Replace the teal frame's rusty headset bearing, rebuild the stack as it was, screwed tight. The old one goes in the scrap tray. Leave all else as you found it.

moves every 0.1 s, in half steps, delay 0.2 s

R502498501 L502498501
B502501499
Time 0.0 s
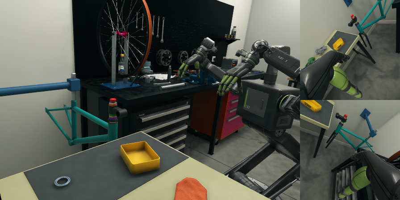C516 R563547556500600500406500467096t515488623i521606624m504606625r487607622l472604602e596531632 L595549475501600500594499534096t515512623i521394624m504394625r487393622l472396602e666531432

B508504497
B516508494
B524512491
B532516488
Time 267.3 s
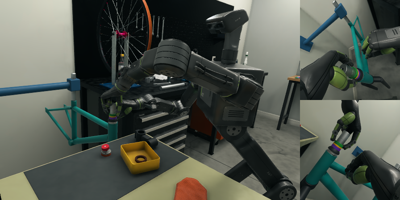C516 R461596494439570462441428463000t514541624i521551626m504550625r488551622l472553609e558602570 L462581472500600500585500447043t514483625i524425625m507424626r490458557l478459552e518508394

Lr500500502l501502503
L502496500l501501503
L502488500r500500502
L504474499r500500502
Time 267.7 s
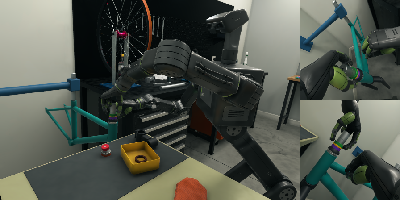C516 R461596494439570462441428463000t514541624i521551626m504550625r488551622l472553609e558602570 L462581472500600500585500447045t515483625i524424625m506423625r490459561l478461556e518508394

L504450499r500500502l500500501
L504430499r500500502
L507422497500498500500e519464497
L511426492500492500500e521462497
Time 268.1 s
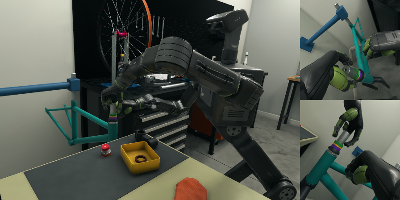C516 R461596494439570462441428463000t514541624i521551626m504550625r488551622l472553609e558602570 L463574472500600500585500447044t515483625i524424625m506423625r490459564l479461559e520505393

L521448483500482500500r500501501e523464491
L532474474502472498500e526468490
L537496469502466498500
L539508467502462500500
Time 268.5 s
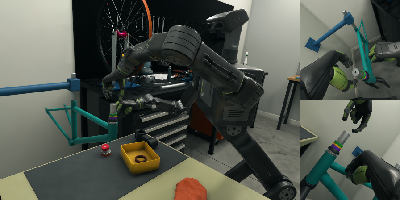C516 R461596495439570462441428463000t514541624i521551626m504550625r488551622l472553609e558602570 L466561469500600500590500456044t515483625i524424625m506423625r490460566l479461559e525497392

L541514467500462500500
L541514467500462498500
L539512467502462498500
L539512467502462500500
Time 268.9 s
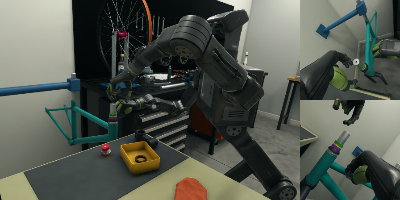C516 R461596494439570462441428463000t514541624i521551626m504550625r488551622l472553609e558602570 L474563463500600501598500482044t515483625i524424625m506423625r490460566l479461559e529492390

L541512467502464500500e514482502
L541514467502464500500
L541514467500462500500
L541514467500462500500
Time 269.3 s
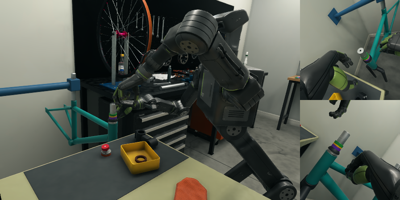C516 R461595494439570462441428463000t514541624i521551626m504550625r488551622l472553609e558602570 L482566456499600503600500510044t515483625i524424625m506423625r490460566l479461559e532489389

L539512467502462500500
L539512467502462500500
L541514467500464500500e505488509
L541516469500464500500e503490510
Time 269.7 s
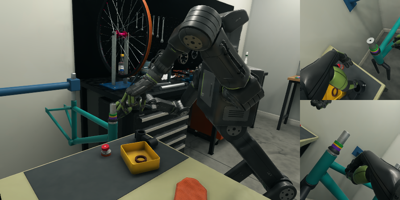C516 R461596494439570462441428463000t514541624i521551626m504550625r488551622l472553609e558602570 L490569449498600504593501537044t515483625i524424625m506423625r490460566l479461559e534487389

L541526469502462500500e494498511
L539540469502464500500e484508514
L527556478500476500500e473518518
L514564488500486500500
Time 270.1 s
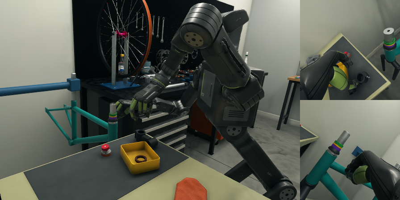C516 R461595494439570462441428463000t514541624i521551626m504550625r488551622l472553609e558602570 L499574442496600504579500561044t515483625i524424625m506423625r490460566l479461559e532487392

L507550495
L504530499e476530501
L502514500
hold
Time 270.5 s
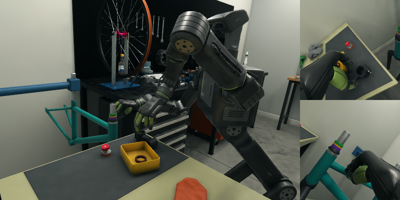C516 R461596494439570462441428463000t514541624i521551626m504550625r488551622l472553609e558602570 L501586440496600504573500568044t515483625i524424625m506423625r490460566l479461559e526493394

hold
hold
L504504499500498500500t500499500i500501500m500501500
L504512499500494500500e486522496
L502522498e479542491
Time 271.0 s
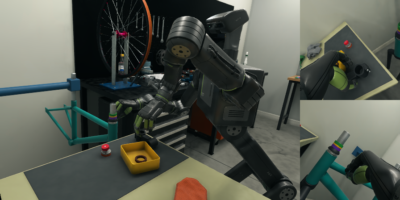C516 R461596494439570462441428463000t514541624i521551626m504550625r488551622l472553609e558602570 L502587440496600504573500568044t515483625i524424625m506423625r490460566l479461559e525494395

L502528500500496500500e475550488
L502526500e479544491
L502518500e487530492
Le495516495
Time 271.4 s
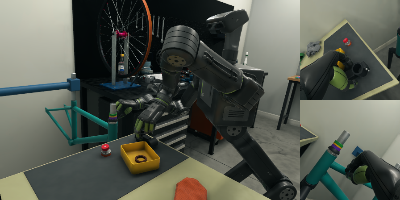C516 R461596494439570462441428463000t514541624i521551626m504550625r488551622l472553609e558602570 L502593440496600503571500571043t515482625i524424625m506424625r490460566l479461559e520504393

hold
L502498498
hold
hold
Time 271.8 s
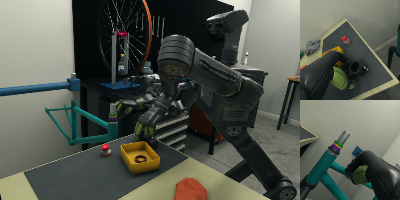C516 R461596494439570462441428463000t514541624i521551626m504550625r488551622l472553609e558602570 L502594439496600503571500571043t515482625i524424625m506424625r490460566l479461559e520506392

hold
Lt500488500i500512500m500512500
L502498500
Lt500488500i500512500m500512500
Lt500498499i499500499m500501499
Lt501492497i499502499m500502498r500499498l500499499
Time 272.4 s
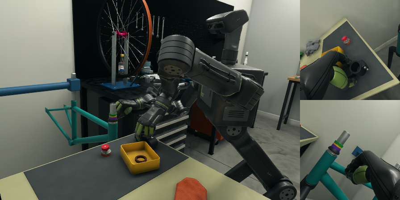C516 R461596494439570462441428463000t514541624i521551626m504550625r488551622l472553609e558602570 L502594439496600503571500571026t515474625i524433626m506433626r490460566l479461559e520506392

Lt502485495i499504498m500505497r500500497l501500497
Lt501484495i499507498m500507497
Lt501484496i499509498m500509497r500500497l501499497
Lt501485496r500500497l501500497
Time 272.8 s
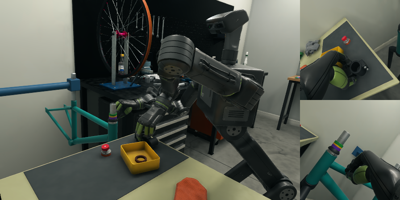C516 R461596494439570462441428463000t514541624i521551626m504550625r488551622l472553609e558602570 L502595440496600503571500571024t516472624i524433625m506433625r490460564l479461557e520506392

hold
Lm499508497r500500497l500500498
hold
L502494500
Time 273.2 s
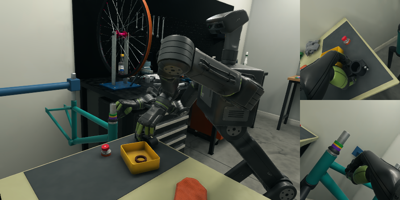C516 R461596494439570462441428463000t514541624i521551626m504550625r488551622l472553609e558602570 L502595440496600503571500571023t515472624i524434625m507434625r491460560l480461554e520506392

L502486500r499499498l500499498
L502472498
L502458498500500498500
L500440502499500496500t501484496r500499498l500499499
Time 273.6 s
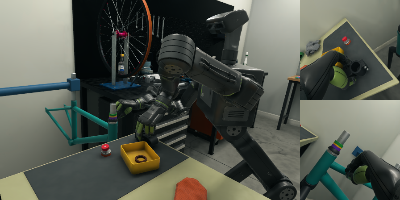C516 R461596494439570462441428463000t514541624i521551626m504550625r488551622l472553609e558602570 L502593440496600503571500571023t515472624i524434625m506434625r490460558l479460552e520505392

L495420507496500497500e529452496
L484410516496500497500e527450506
L465412529496500497500r500498499e518458519
L447428543496500497500e501474535
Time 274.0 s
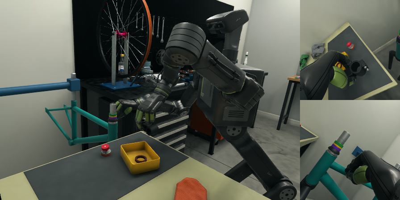C516 R461595494439570462441428463000t514541624i521551626m504550625r488551622l472553609e558602570 L500576441498600502571500571023t515472624i524434625m506434625r490459556l478459551e527495390

L434446553498500498500e487488549
L427460558e480496558
L424468562
L429472561
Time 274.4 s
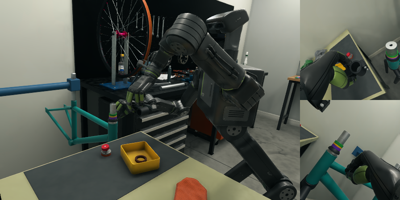C516 R461596494439570462441428463000t514541624i521551626m504550625r488551622l472553609e558602570 L486564452501600500570500571023t515472624i524434625m506434625r490457556l478459551e525492400

L431474557
L441480548
L454494536
L471506522
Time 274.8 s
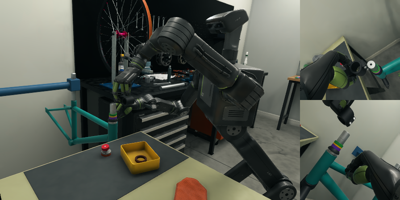C516 R461596495439570462441428463000t514541624i521551626m504550625r488551622l472553609e558602570 L473560463501600500570500571023t515472624i524434625m506434625r490457556l478459551e521493411

L487514508
L498514500t500485495
L502506498
hold
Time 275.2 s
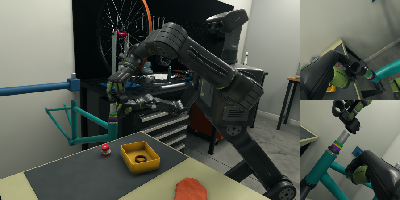C516 R461596495439570462441428463000t514541624i521551626m504550625r488551622l472553609e558602570 L467562467500600500570500571023t515472624i524434625m506434625r490457556l478459551e518497418

hold
L503502496502500502500
L501504494503500505500
L501506494e503498496
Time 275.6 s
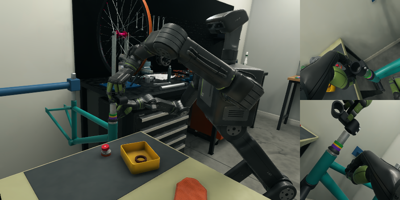C516 R461596495439570462441428463000t514541624i521551626m504550625r488551622l472553609e558602570 L467562468500600500570500571023t514472624i524435625m506434625r490457556l478459551e518497418

L503504496
L504502499
L502500500
L502502498
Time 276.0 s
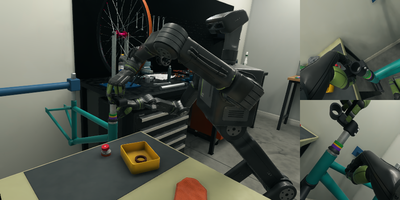C516 R461596495439570462441428463000t514541624i521551626m504550625r488551622l472553609e558602570 L467564467498600501570500571023t514472624i524435625m506434625r490457556l478459551e518497417

L502502498
L502504498
L502504498
hold
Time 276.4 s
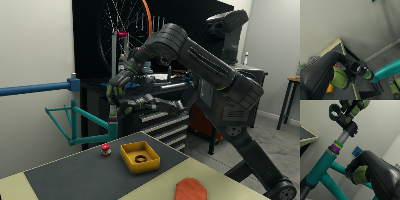C516 R461596495439570462441428463000t514541624i521551626m504550625r488551622l472553609e558602570 L467565467498600501570500571023t514472624i524435625m506434625r490457556l478459551e518497417

L502498498
hold
hold
L502506498
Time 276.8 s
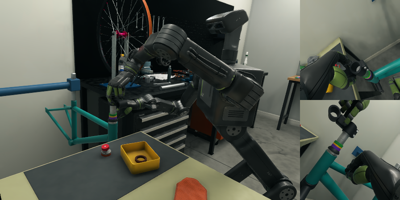C516 R461596495439570462441428463000t514541624i521551626m504550625r488551622l472553609e558602570 L467566467498600501570500571023t514472624i524434625m506434625r490457556l478459551e517498417

L502518498
L502526498
L502530498
L502530498
L502524498
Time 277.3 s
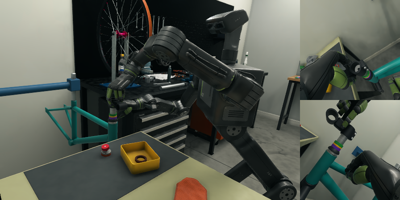C516 R461596495439570462441428463000t514541624i521551626m504550625r488551622l472553609e558602570 L467570467498600501570500571023t514472624i523434625m506434625r490457556l478459551e516500417

L502518498
L502514498
hold
L502500498
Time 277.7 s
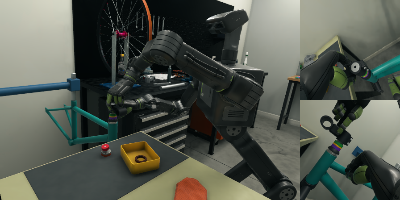C516 R461596495439570462441428463000t514541624i521551626m504550625r488551622l472553609e558602570 L467576467498600501570500571023t514472624i523435625m506434625r490457556l478459551e515503418

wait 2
Lt502488497i500506498m500506498
Lt501496499i500502499m500502499
Lt500501500i500499500m500499500
Lt500503500i500497500m500497500
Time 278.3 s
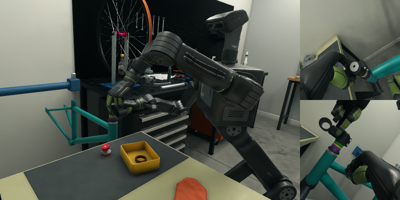C516 R461596495439570462441428463000t514541624i521551626m504550625r488551622l472553609e558602570 L467576467498600501570500571024t515473624i524434625m506434625r490457556l478459551e515503418

Lt500505500i500495500m500495500
Lt500510500i500490500m500490500r500502504l500500503
Lt500507500i500492500m500493500l500501503
Lr500502507l501502506
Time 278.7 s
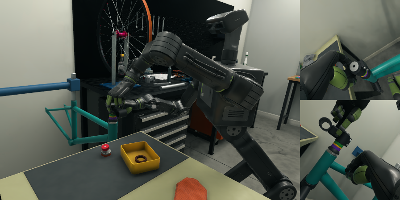C516 R461596495439570462441428463000t514541624i521551626m504550625r488551622l472553609e558602570 L467577467498600501570500571035t514478624i524429625m506428625r490457556l478459551e515503418

Ll500501504
Ll500500503
Lr500500502l500500502
Lr500500502
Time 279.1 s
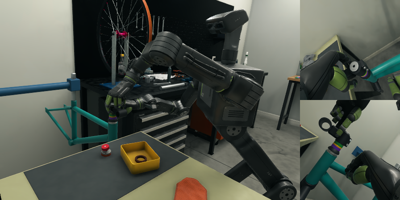C516 R461596495439570462441428463000t514541624i521551626m504550625r488551622l472553609e558602570 L467577467498600501570500571044t514483624i524424625m506424625r490459563l478460557e515503418

Lr500500502
Lr500500502l500500501
L502496498
L502490498
L502478498
L502462498e510478497
L503450496502502500500e513472494
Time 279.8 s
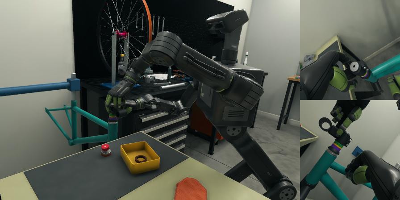C516 R461596495439570462441428463000t514541624i521551626m504550625r488551622l472553609e558602570 L467575467498600501570500571044t514483624i524424625m506424625r490460566l478460559e515502417

L502452486504506503500
L504464474507510505500
L504478460513516510500
L505488452517522510500
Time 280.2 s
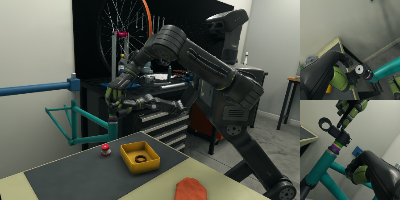C516 R461595495439570462441428463000t514541624i521551626m504550625r488551622l472553609e558602570 L467567466498600503572500570044t514483624i524424625m506424625r490460566l478460559e517498415

L504494460513518508500
L504496474509512505500
L504498488
L503498496
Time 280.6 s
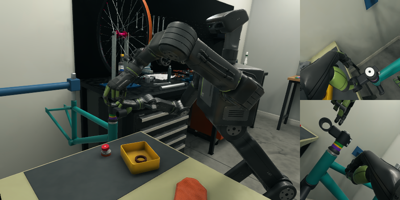C516 R461596494439570462441428463000t514541624i521551626m504550625r488551622l472553609e558602570 L467564458492599514581498559044t514483624i524424625m506424625r490460566l478460559e522497397

hold
hold
hold
Lt501503501i499496501m500504498
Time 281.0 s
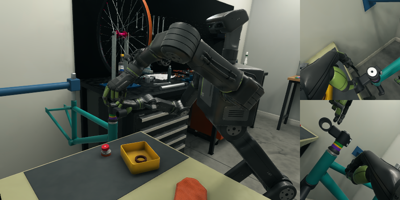C516 R461596494439570462441428463000t514541624i521551626m504550625r488551622l472553609e558602570 L467564457492598515582498558044t514483624i524424625m506424625r490460566l478460559e522498396

Lt501512502i497486502m499519487
Lt501522501i495477500m499527471
Lt500525498i494476497m500526458
Lt500518497i494485497m501513465
Li496493498m501505479
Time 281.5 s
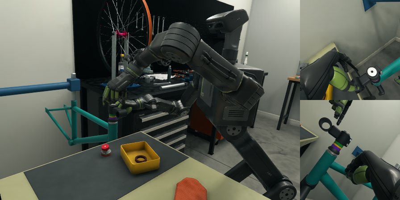C516 R461596494439570462441428463000t514541624i521551626m504550625r488551622l472553609e558602570 L467564457492598515582498558062t515503625i519401626m505452596r490460566l478460559e522498396

hold
hold
L503498490502508502500t500490502i500505502m500500499
L503500482502518502500t500484500i500512501
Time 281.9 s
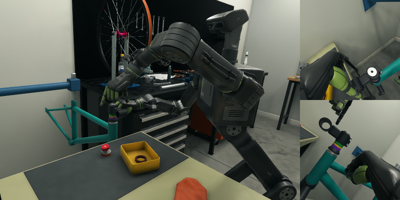C516 R461596494439570462441428463000t514541624i521551626m504550625r488551622l472553609e558602570 L467564457492598515582498558071t515512623i515395624m506457575r490460566l478460559e522498396

L502500470504526503500t500485499e522508447
L503502464505532505500t500489494i500512496e530514434
L504500460507536505500t500490488i500512488e535522426
L504502460506536503500t501489485i501514483
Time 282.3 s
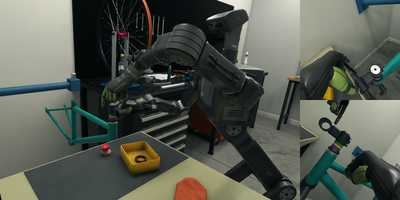C516 R461596494439570462441428463000t514541624i521551626m504550625r488551622l472553609e558602570 L467565452492598519591499542047t515495622i515409624m506457575r490460566l478460559e527499385

L503502462506536503500t501493497i500504498m500500499r500500499
L503504464508536503500t500500498i500501495r500501500
L501502464508536501500t499500498i500500499
L503502464506536501500t499496495i500506495m500500499r500500499l501500499
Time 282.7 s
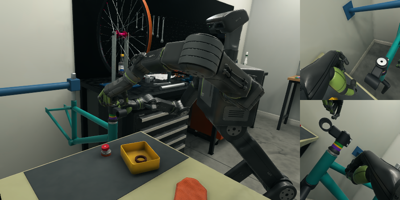C516 R461596494439570462441428463000t514541624i521551626m504550625r488551622l472553609e558602570 L468566444496597526599500516032t516485613i515419615m506456574r490460566l478460559e534506371

L501500464506536501500t500499496i500501496m500500501r500499500l501501501
L501502464508536501500t500499501i500501499m500500501l500501500
L501502464508538501500t500496499i501505497m500500498r500500498l500500498e529528468
L503502464506538501500t500499499i500501500m500500499r499500500l500499500
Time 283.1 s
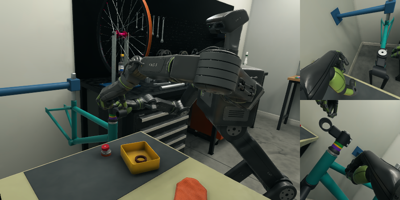C516 R461596494439570462441428463000t514541624i521551626m504550625r488551622l472553609e558602570 L468566436504595531599500489029t516484608i516423609m506457574r490460566l479461559e542514361

L501502464506536501500t500496498i500503499m500500498r500500499l500500499
L501502464506536499500t501503499i500496500m500500502r500500502l500500502
L501502464506536499500r500500501
L503502466506538499500
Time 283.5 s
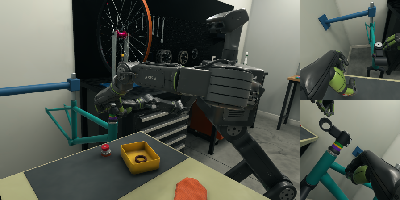C516 R461596494439570462441428463000t514541624i521551626m504550625r488551622l472553609e558602570 L468567428513593534593501463025t516481607i516425608m506457573r490460565l478461558e545520356

L503506466507538497500
L501508468507538497500
L501516468507538497500
L501528468505536497500
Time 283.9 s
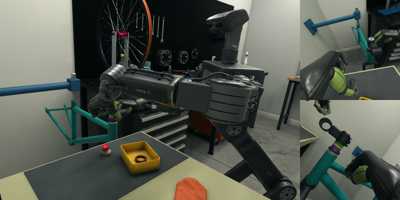C516 R461596494439570462441428463000t514541624i521551626m504550625r488551622l472553609e558602570 L469569420524591534580502440030t516484607i516422608m506456575r490460566l478461560e543527356

L502550474504532499500e473526516
L501570480504526499500e475528517
L502576488
L503570496498504500500
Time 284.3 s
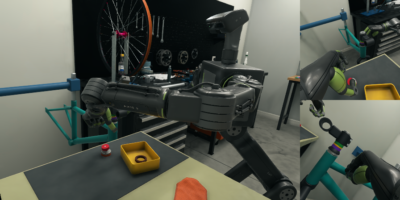C516 R461596494439570462441428463000t514541624i521551626m504550625r488551622l472553609e558602570 L469579414533589531563503423030t517484607i516422608m506456575r490460566l478461560e538533360

L502552500
L502530502
L500512502
hold
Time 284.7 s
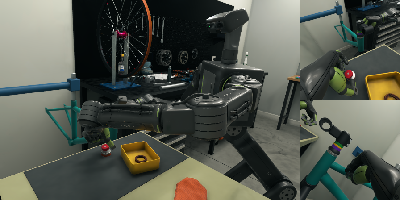C516 R461595494439570462441428463000t514541624i521551626m504550625r488551622l472553609e558602570 L469591414534589530562502421030t517484607i516422608m506456575r490460566l478461560e537538360

L502498500500500500500
hold
L502498500
L496502499
L490506497
L487510494
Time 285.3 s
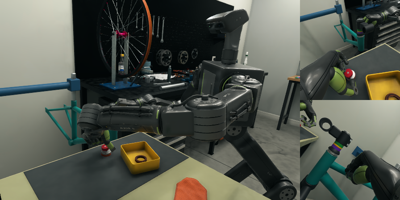C516 R461596494439570462441428463000t514541624i521551626m504550625r488551622l472553609e558602570 L469592413534589530562502421030t517484607i516422608m506456575r490460566l478461560e536539361

L487516494
L492522499
L498526500
L502524500
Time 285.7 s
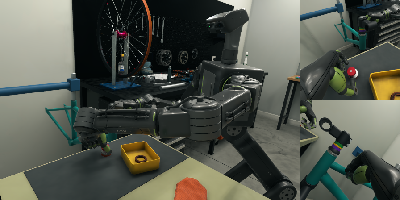C516 R461596494439570462441428463000t514541624i521551626m504550625r488551622l472553609e558602570 L466595412535589530562502421030t517484607i516422608m506456575r490460566l478461560e534541363

L502520502
L502514502
L502510502
L502506500
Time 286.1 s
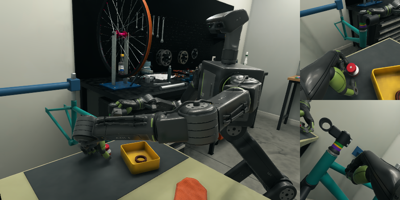C516 R461595494439570462441428463000t514541624i521551626m504550625r488551622l472553609e558602570 L466601412535589530562502421030t517484607i516422608m506456575r490460566l478461560e534543364

Lt499500500
hold
hold
L502496500
L504492503t498500500
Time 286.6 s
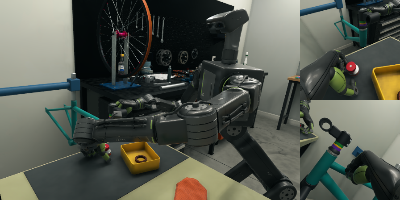C516 R461596494439570462441428463000t514541624i521551626m504550625r488551622l472553609e558602570 L466602412534589530562502421030t517484607i516422608m506456575r490460566l478461560e533544364

L506490503
L507492505t500500499e503492496
L509496507t501500500e505492497
L511498508
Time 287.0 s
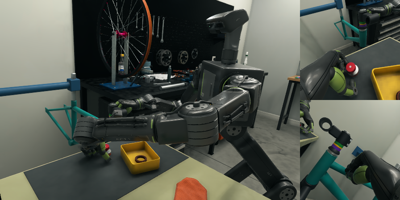C516 R461596494439570462441428463000t514541624i521551626m504550625r488551622l472553609e558602570 L466601412534589530562502422030t515484607i516422608m506456575r490460566l478461560e534543363

L507500507
L505502505
L504500503
hold
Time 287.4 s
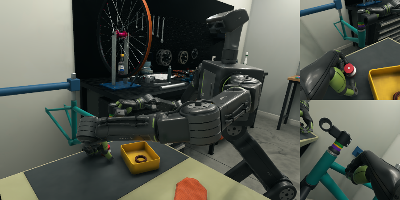C516 R461596494439570462441428463000t514541624i521551626m504550625r488551622l472553609e558602570 L468601414534589530562502421029t516484607i516422608m506456575r490460566l478461560e535543363

hold
hold
hold
L502498502
hold
